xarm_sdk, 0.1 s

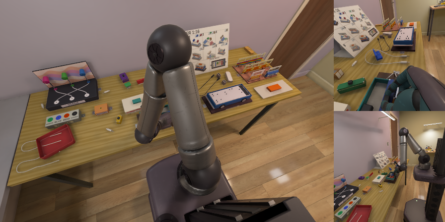R 410 28 77, 70 0 -71, -2 -100 -1, 3, tips 16 33 124, 16 58 126, 7 45 66, -10 42 58, -21 41 53. Base. Camera 9 132 733, 52 -18 -83, -32 -95 0
arm.set_servo_cartesian([409.9, 28.3, 76.8, -179.0, -44.5, -1.7])
arm.set_gripper_position(27)
arm.move_thumb(15.7, 33.3, 124.0)
arm.move_index(16.0, 58.2, 125.6)
arm.move_middle(6.7, 44.6, 65.7)
arm.move_ring(-10.0, 41.7, 58.2)
arm.move_little(-21.4, 40.7, 52.9)
base.move(0.0, 0.0, 0.0)

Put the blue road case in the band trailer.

arm.set_servo_cartesian([409.7, 28.3, 76.6, -179.0, -44.5, -1.8])
arm.set_gripper_position(0)
arm.move_thumb(15.7, 37.3, 123.0)
arm.move_index(16.0, 54.2, 124.6)
arm.move_middle(6.6, 44.6, 65.9)
arm.move_ring(-10.1, 41.7, 58.2)
arm.move_little(-21.0, 40.7, 53.0)
base.move(-0.2, 0.2, 0.0)
